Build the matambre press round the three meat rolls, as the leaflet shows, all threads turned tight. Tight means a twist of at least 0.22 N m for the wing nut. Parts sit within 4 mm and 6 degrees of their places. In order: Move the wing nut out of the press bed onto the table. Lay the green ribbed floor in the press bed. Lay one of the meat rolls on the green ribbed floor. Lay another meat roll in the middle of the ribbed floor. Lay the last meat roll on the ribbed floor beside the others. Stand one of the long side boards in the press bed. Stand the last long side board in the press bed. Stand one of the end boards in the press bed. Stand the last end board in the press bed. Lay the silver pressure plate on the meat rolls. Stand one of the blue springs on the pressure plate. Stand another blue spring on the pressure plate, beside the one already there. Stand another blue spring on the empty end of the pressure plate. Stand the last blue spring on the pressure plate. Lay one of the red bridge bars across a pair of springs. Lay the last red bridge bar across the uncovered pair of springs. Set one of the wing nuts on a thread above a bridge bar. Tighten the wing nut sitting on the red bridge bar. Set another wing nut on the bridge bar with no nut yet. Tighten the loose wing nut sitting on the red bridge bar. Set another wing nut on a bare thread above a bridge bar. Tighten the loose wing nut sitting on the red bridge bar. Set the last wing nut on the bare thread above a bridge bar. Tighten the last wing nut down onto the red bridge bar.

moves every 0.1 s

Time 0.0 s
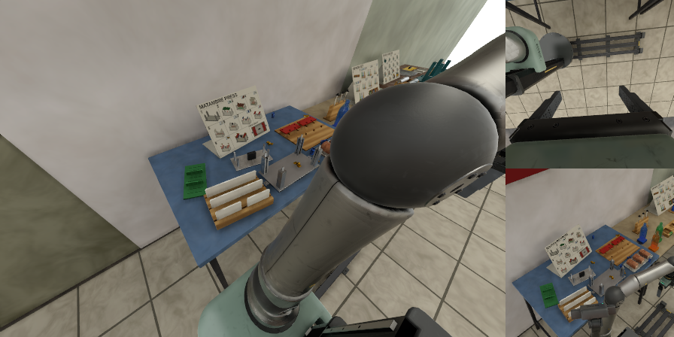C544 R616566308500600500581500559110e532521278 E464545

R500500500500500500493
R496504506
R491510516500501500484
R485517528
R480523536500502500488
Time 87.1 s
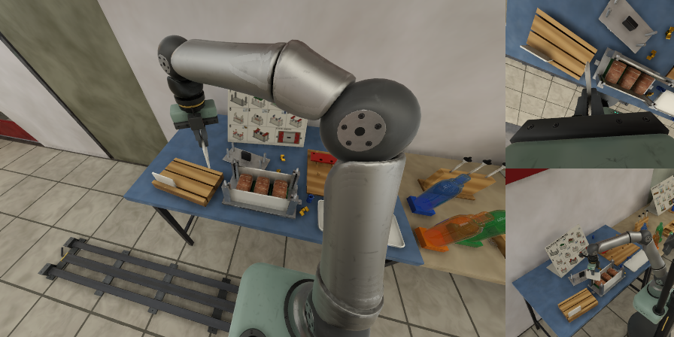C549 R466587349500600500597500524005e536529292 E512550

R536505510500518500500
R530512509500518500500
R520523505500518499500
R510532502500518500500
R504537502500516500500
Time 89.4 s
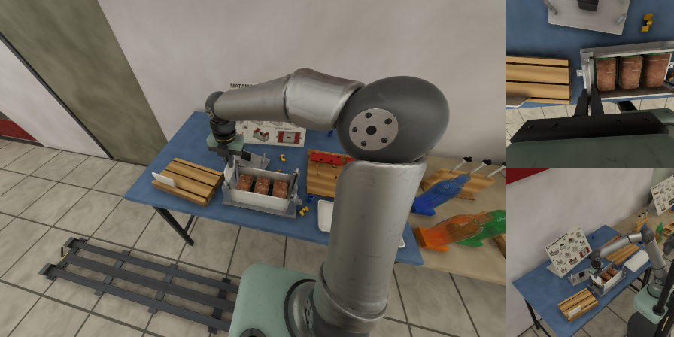C549 R481616352500600500597500477005e540528291 E512550

R500510500e502503506
R500522500e502505511
R500531500
R500535500
R500533500
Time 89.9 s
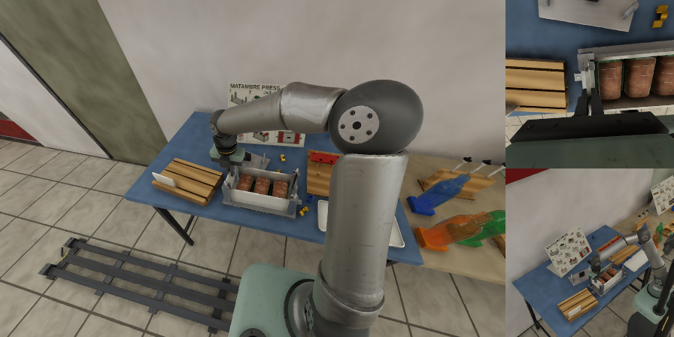C549 R481631352500600500597500477005e540531297 E512550

R500528500
R500519500
R500513500
hold
R500501500
R500501500
hold
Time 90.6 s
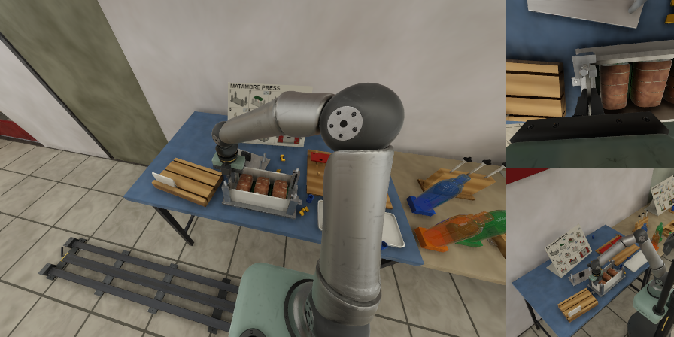C549 R481638352500600500597500477005e539534301 E512550

R500501500500500500515
hold
hold
hold
hold
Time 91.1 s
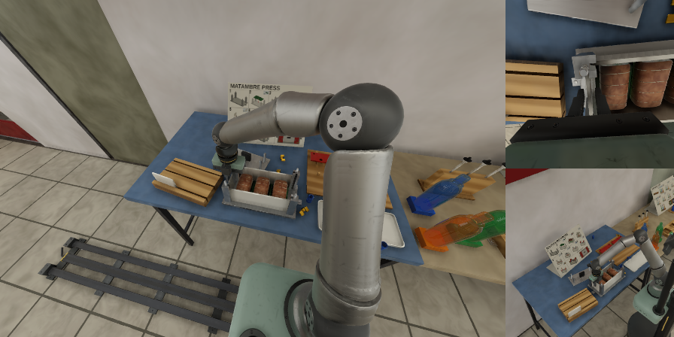C549 R481639352500600500597500477020e539534301 E512550

hold
R500487500
R499473500500500500504
R497463500500497500500
R494461500500492500506
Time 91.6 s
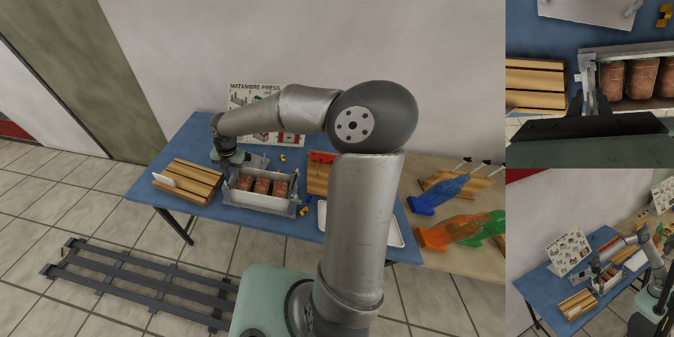C549 R480629352500600500598500479024e540531297 E512550

R489460500500487500500e503496493
R486463500500484500500
R482468501500482500500
R478473500500481500500
R473481501500481500500
